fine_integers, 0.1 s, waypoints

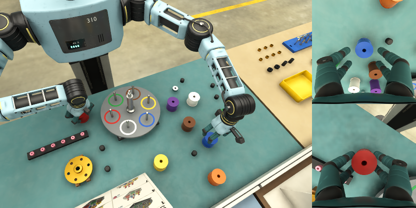R 265 -129 43, -22 -13 -97, -51 86 0, 41, tips 19 -28 131, 19 29 131, -19 29 131, -19 -28 131. L 611 343 94, 0 0 -100, 0 -100 0, 60, tips 19 38 131, 19 -38 131, -19 -38 131, -19 38 131. Base. Camera 751 -51 783, -45 29 -84, 44 89 7
26514,-12867,4251,7562,-27894,995,4083,1860,-2793,13096,1857,2910,13105,-1857,2911,13104,-1857,-2821,13100,61119,34320,9355,31392,2,14,6042,1857,3826,13145,1857,-3836,13088,-1857,-3838,13088,-1857,3839,13114,0,0,0

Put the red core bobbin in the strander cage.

26520,-12815,5220,7520,-27918,1013,2300,1860,-1194,12542,1857,305,12154,-1857,305,12152,-1857,-319,12198,61158,34359,9305,31422,3,-14,6106,1857,3886,13138,1857,-3894,13121,-1857,-3894,13121,-1857,3874,13115,50,-60,3
